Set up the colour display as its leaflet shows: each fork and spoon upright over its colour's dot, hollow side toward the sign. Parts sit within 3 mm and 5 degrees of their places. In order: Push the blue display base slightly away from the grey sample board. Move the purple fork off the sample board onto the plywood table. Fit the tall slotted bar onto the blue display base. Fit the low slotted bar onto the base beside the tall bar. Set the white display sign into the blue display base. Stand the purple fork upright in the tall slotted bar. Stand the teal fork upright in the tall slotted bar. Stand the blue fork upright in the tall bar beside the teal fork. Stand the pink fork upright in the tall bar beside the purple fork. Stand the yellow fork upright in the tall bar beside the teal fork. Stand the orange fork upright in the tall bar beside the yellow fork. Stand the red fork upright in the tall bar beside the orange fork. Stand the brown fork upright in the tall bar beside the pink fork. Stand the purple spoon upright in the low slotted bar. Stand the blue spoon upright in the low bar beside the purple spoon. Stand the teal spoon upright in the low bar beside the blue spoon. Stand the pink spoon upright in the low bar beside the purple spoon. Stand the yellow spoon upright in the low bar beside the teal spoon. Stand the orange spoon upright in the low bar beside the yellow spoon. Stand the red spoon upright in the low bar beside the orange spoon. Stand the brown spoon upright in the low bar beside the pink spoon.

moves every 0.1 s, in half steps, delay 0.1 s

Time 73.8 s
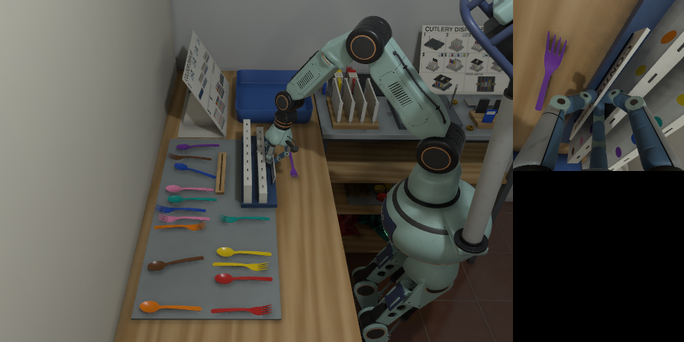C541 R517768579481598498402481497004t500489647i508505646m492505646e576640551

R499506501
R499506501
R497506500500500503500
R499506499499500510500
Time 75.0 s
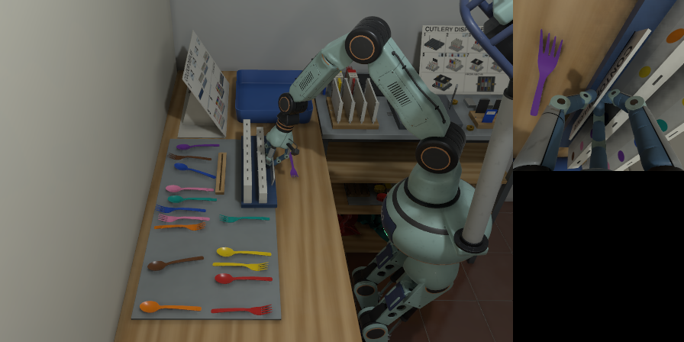C541 R517770580476597498403476498004t500489647i508505646m492505646e576641552

R500488500501500496500
R501486499500500492500
R501486499500500492500
R501488499
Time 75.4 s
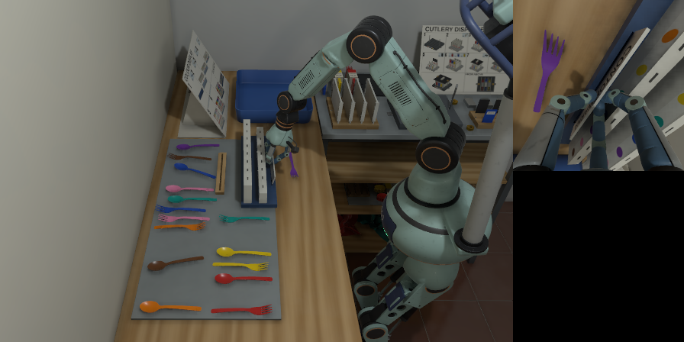C541 R517768579479598498402479498004t500489647i508505646m492505646e576640551

R500494500500500497500
R500498500
hold
hold
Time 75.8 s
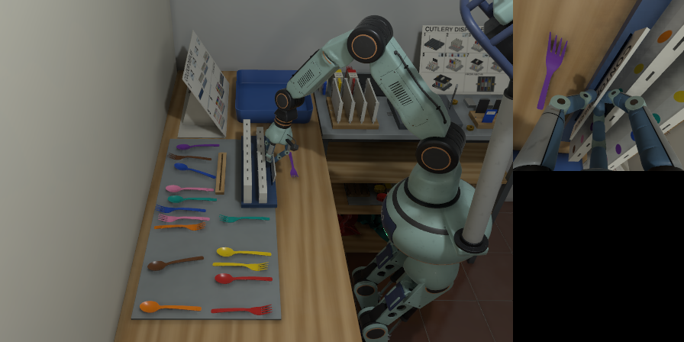C541 R517767579482598498402482498004t500489647i508505646m492505646e577639551

hold
R500502500
R500506500501502499500
R500510500
R500512500
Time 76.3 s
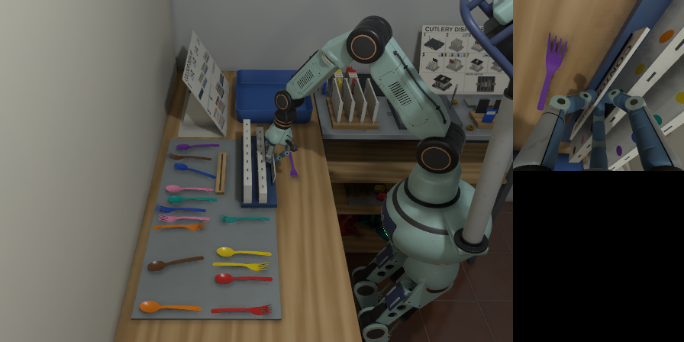C541 R517767579482598498402482498004t500489647i508505646m492505646e576640551

R500510500
R499508501
R497506500
R497504500
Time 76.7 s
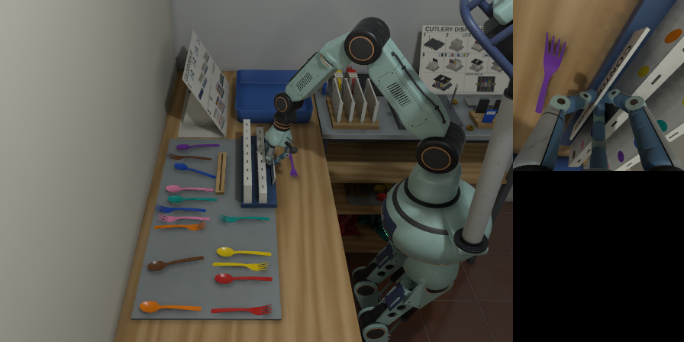C541 R517769579482598498402482498004t500489647i508505646m492505646e575641551

R497504500500500503500
R499506501499500507500
R501504501499502507500
hold
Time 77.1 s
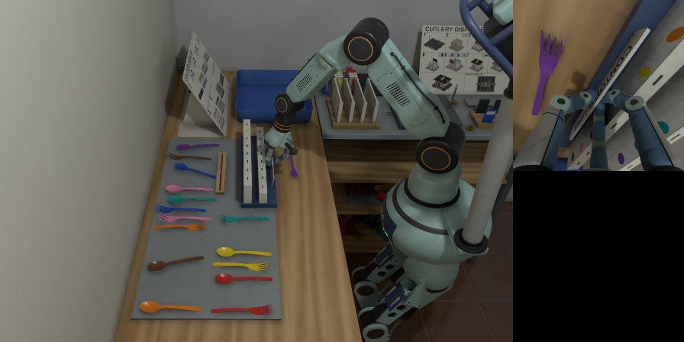C541 R516771580479598498402479499004t500489647i508505646m492505646e575641552

hold
hold
R499500499500498503500
R499502499500498508500
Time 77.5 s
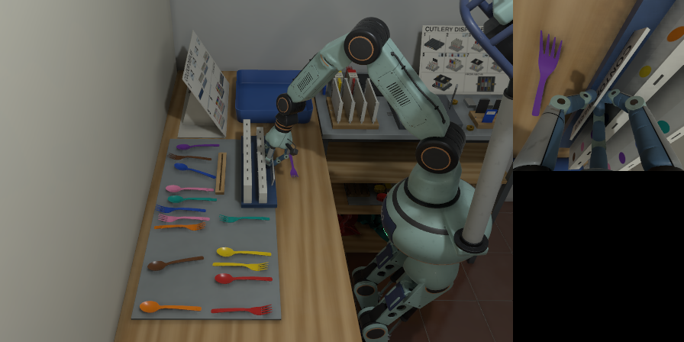C541 R516771580478598498402478499004t500489647i508505646m492505646e575641552

R500504500500500511500
R500506500499502510500
R499504501500500508500
R500502500500500506500
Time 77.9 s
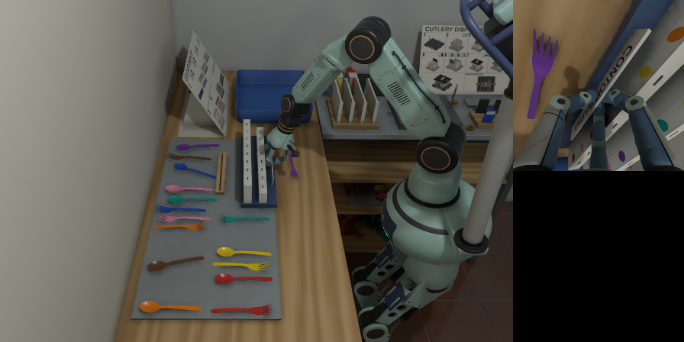C541 R516771579471596498404471499005t500489647i508505646m492505646e576641552

hold
R499500501500500503500
hold
hold
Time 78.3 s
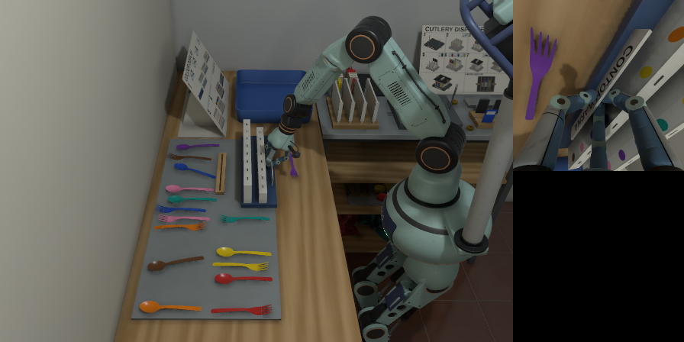C541 R516771580469595498405469499005t500488647i508506646m492505646e576640552

hold
Rm501498499
Rt500501499i501500500m499500499
Rt500497499i504502500m495502500
Rt500496500i506502501m494502501
Rt500496500i506502501m494502501
Ri503501501
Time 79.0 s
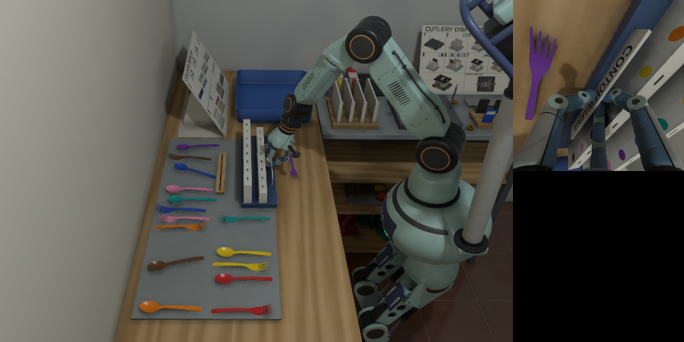C541 R516771580469595498405469499011t500486646i511507646m489507646e576640553

R500500497500500503500t500499500m499501500
R500500497499500513500
R500498500499500518500
R500494503499500513500
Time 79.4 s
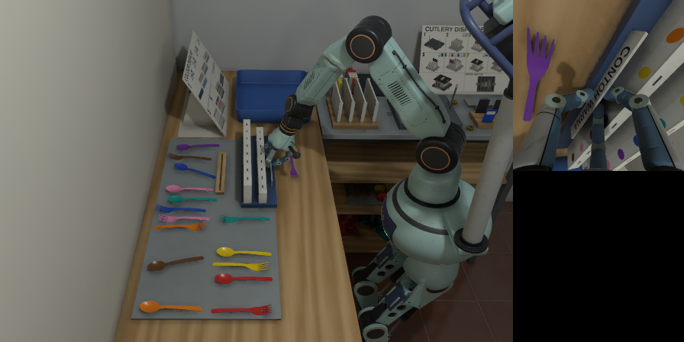C541 R516771579465594498406465499016t500484647i514508647m486508647e577640553

R501492501
R500486500501500501500
R500476500
R500458500
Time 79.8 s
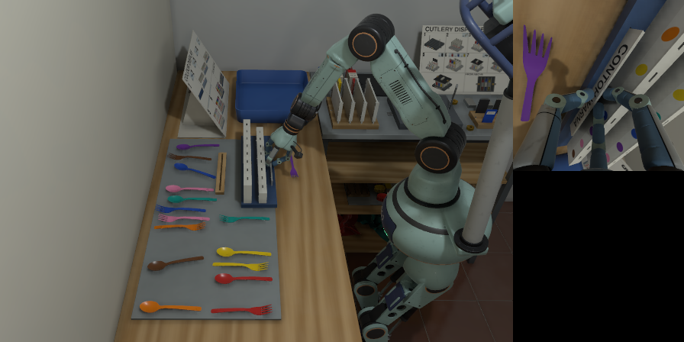C541 R516769579459591498409459499016t500484647i514508647m486508647e578639553

R501454501
R500470500
hold
hold
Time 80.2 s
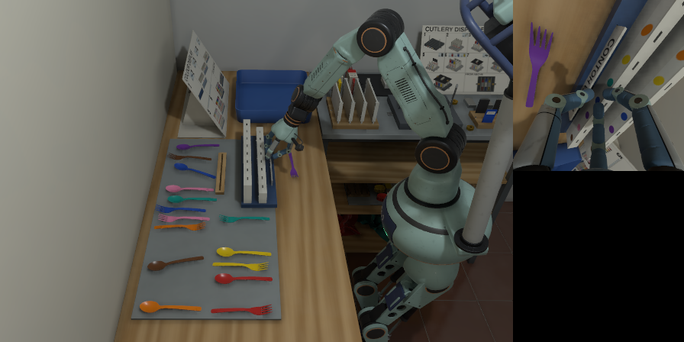C541 R516761580459591499409459499016t500484647i514508647m486508647e583634550

hold
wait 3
Rt500496502i504502502m496502502
Rt500479506i518511506m481510506
Rt500455505i539523505m461522505
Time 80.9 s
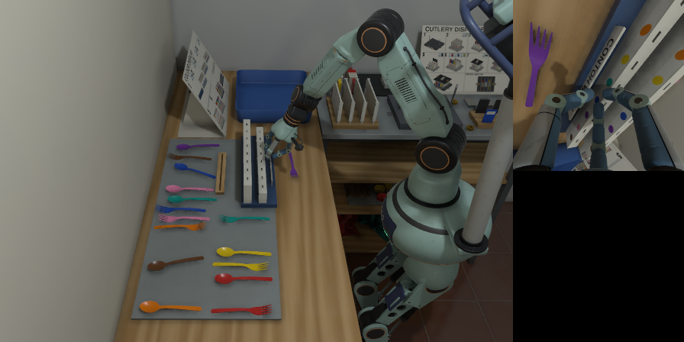C541 R516761579459591498409459499017t500483647i514508647m486508647e583634550

Rt500447500i549529499m451528499
Rt500455494i542524494m459524494
Rt500474494
Rt500488496i511506496m489507496
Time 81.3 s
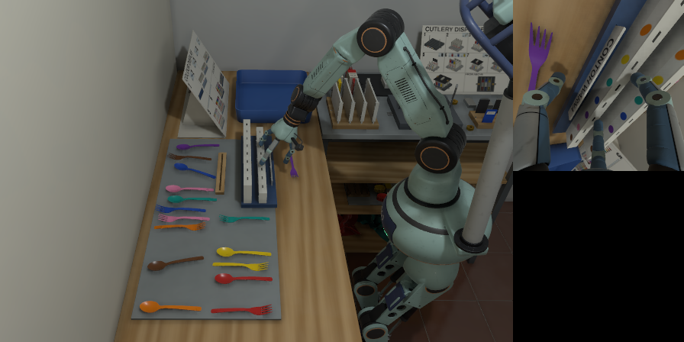C541 R516761579459591498409459499109t500436652i554531652m446531652e583634550

hold
hold
hold
R501500501t500501500i499500500m501499500
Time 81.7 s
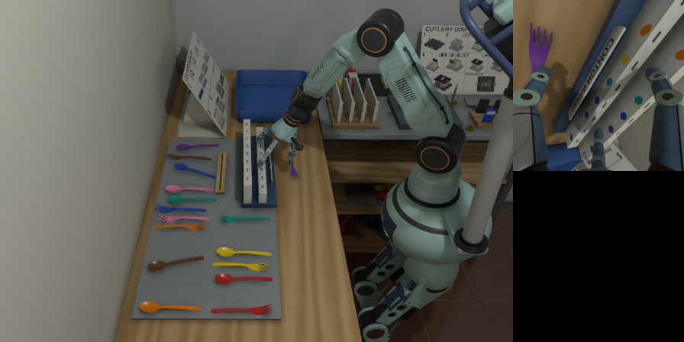C541 R516761579459591498409459499142t500418646i571541647m429541647e583634550

R509496511503502497500t500514500i490494500m511494500
R522490520504506493500
R543484524500516489500t500511500i491495500m510494500
R563484526492524485500t500506500i492495499m509494500
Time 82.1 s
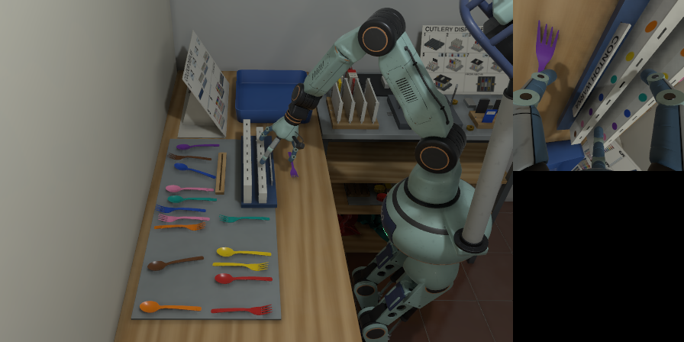C541 R517761581461592500408461500134t500425647i565538647m435538647e584633550

R581500524481530474500t500505500i491495499m510494500
R590520518473530464500t500505500i491495500m510494500
R574532514482516461500t500506500i490494500m510494500
R546534513493496463500t500507500i489494500m510494500
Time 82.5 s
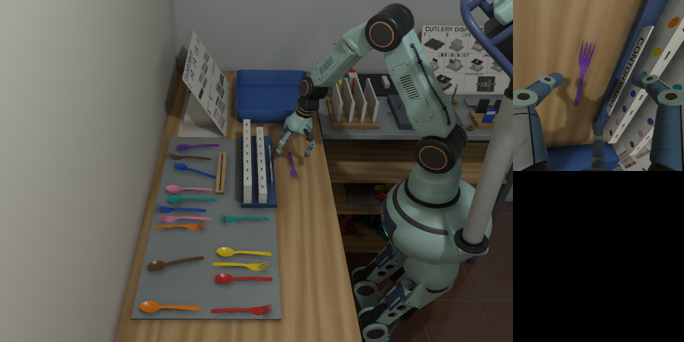C541 R532760586475597497405476520109t500435647i554531647m447531647e588632553

R509532508505474469500t500508500i490494500m510494500
R477530504512460478500t500508500i490494498m510494497
R465534500512462487500t500508500i490494494m510494492
R469540498510470493500t500508500i490494491m510494489
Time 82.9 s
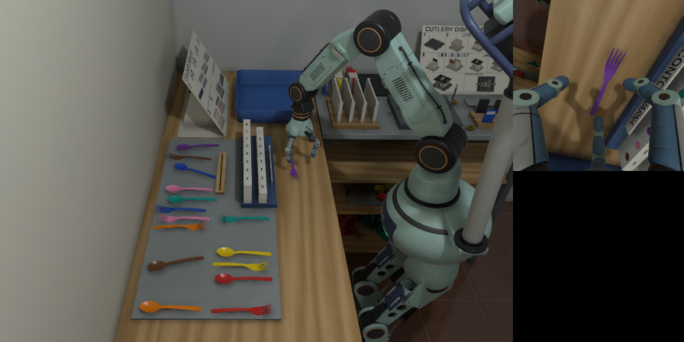C541 R540767588500600494401500512086t500444647i543525647m458524647e581638556

R482540499506482497500t500508500i489494488m510494489
R494534500503494500500t500512494i490494491m510495493
R499520501t500512491i491495495m510495496
R500508500t500512488i492495498m508496498
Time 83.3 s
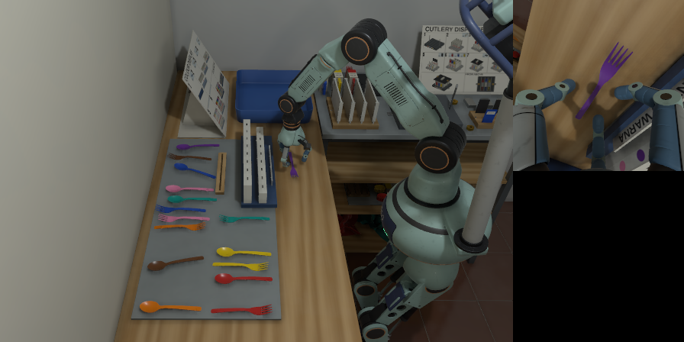C541 R535776588505600500400505494056t500456646i528516634m473515634e574644557

Rt500512490i495497499m505497499
Rt500509495i496498500
Rt500507498i498499500
Rt500505499
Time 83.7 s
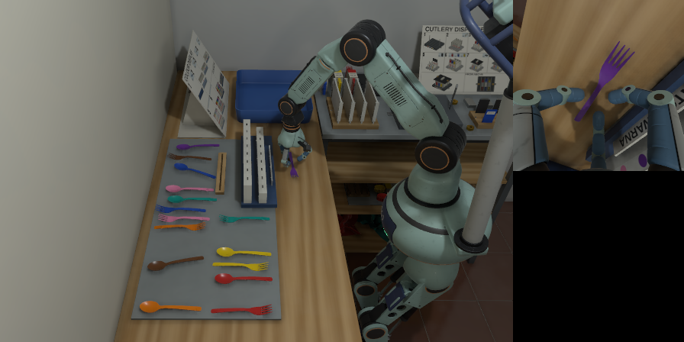C541 R535777588505600500400505494034t500471633i520512633m480512632e574645557

Rt500505499
Rt500497500i498499499m502499499
R500502500t500502500i499500500m500499500
R501512501i500501500
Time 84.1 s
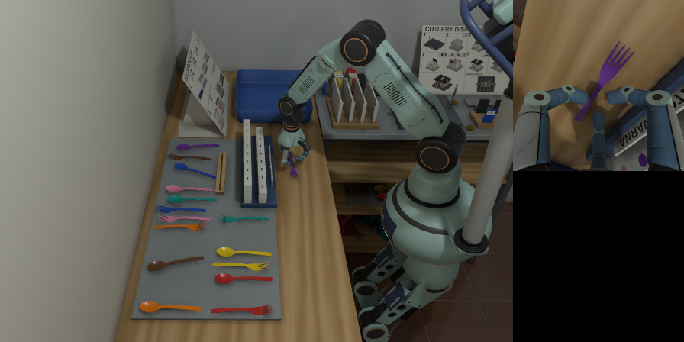C541 R535777588505600500400505494030t500476632i519511633m481511632e574645557

R501522501i501500500
R501524501m500501500
R500520500
R500514500
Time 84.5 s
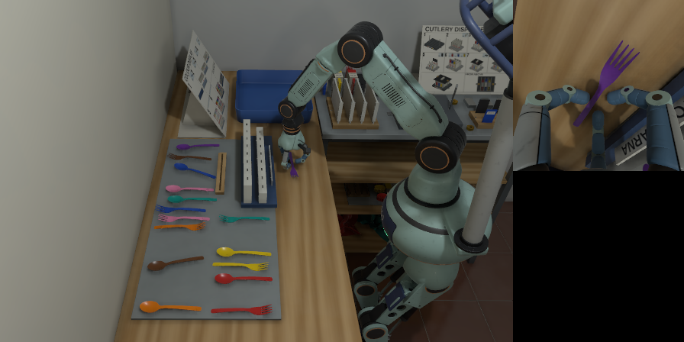C541 R535780589505600500400505494028t500477632i519511632m481510632e572647558

R500510500t500505500i496498500m504498500
R500508500
Ri496498500
R500502500t500504500i496498500m504497500
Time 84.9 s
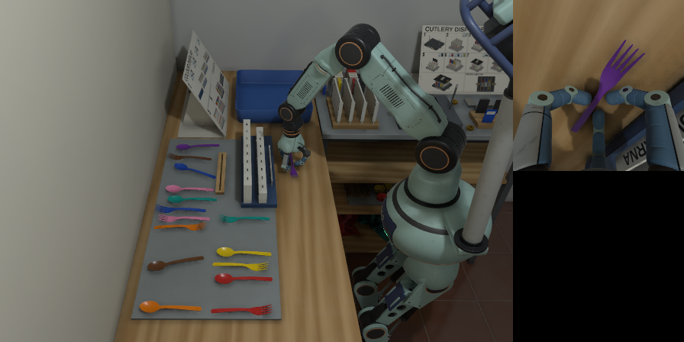C541 R535783589505600500400505494023t500481632i517510632m483510632e571649559

Ri496498500m504497500
Rt500504500i496498500
Rt500501500i496498500m504498500
Rt500499500i496498500m504498500
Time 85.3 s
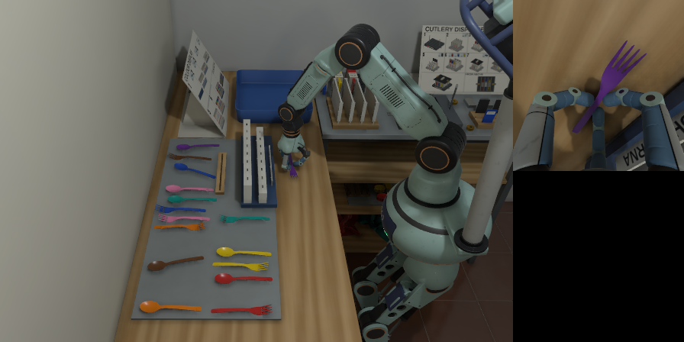C541 R535783589505600500400505494014t500484633i513507632m487507632e571649559

Rt500501500i500499500m500499500
Rt500503498i498498498m502498498
Rt500506497i496497496m504497496
Rt500506496i494496495m506496495
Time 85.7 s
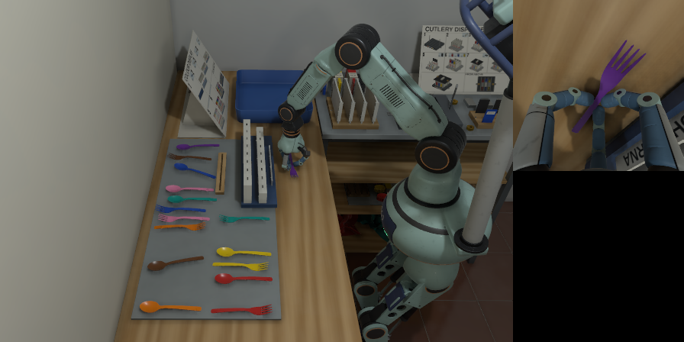C541 R535783589505600500400505494011t500484633i511506632m489507632e571649559

Ri495497496
R500496500t500506497m504496497
R500492500i497497498
R500486500
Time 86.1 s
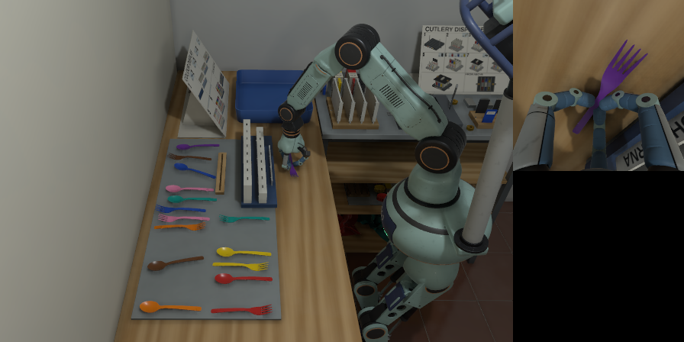C541 R535783589505600500400505494006t500486632i507506630m492506630e571649559

R500480500
R500474500
R500476500
R500486500
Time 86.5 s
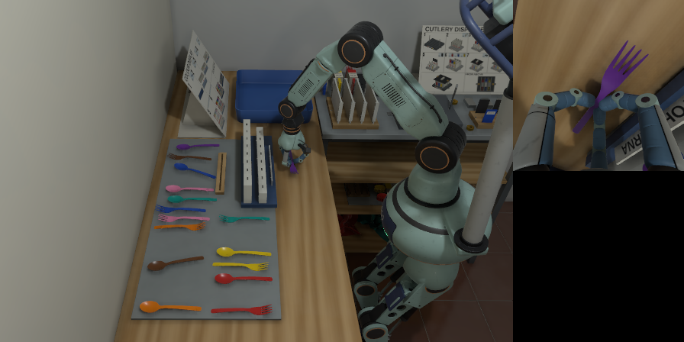C541 R535779589505600500400505494006t500486632i507506629m493506630e573646558

hold
hold
hold
R500480500500502500500
R496458502497506503500
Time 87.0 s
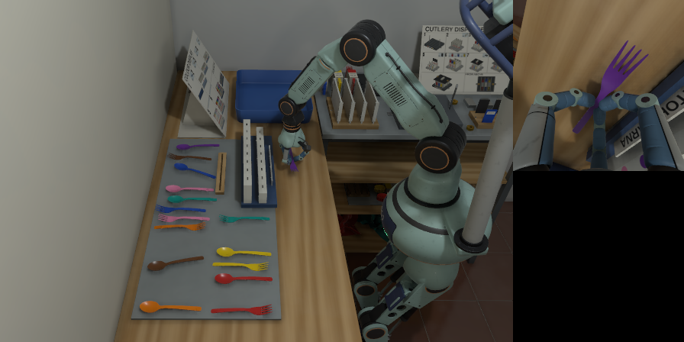C541 R535777589505600500400505494006t500486632i507506629m493506630e574645557

R485444502489520512500
R472440504479538519500
R462442508470550526500
R456444509464556532500
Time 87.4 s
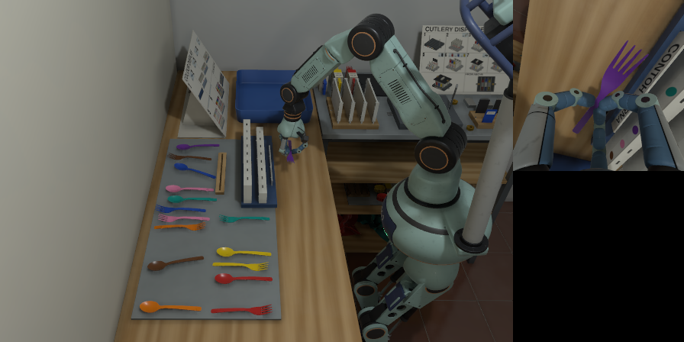C541 R532766589496600492401497510006t500486632i507506629m493506630e579640557

R454446509460558534500
R455448507456556535500
R455450510453552538500
R454450511452550540500
